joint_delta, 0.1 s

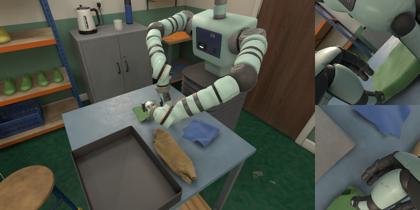R joints 107 5 -98 57 -90 73 138, 482 127 43, 1 -47 -88, 0 88 -47, 30, tips 13 18 105, 18 61 105, 4 61 105. L joints 85 53 -99 69 -16 60 54, 563 117 43, 0 -47 -88, 0 88 -47, 30, tips 13 -18 104, 17 -61 105, 4 -60 105. Torso joints 201. Base. Camera 854 686 576, -41 -68 -60, -85 52 -1

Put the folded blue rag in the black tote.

R492536527547502457523501t500500500i500500500m500500500 L547513464528476471556499t500501500i500500500m500500500 B500500500
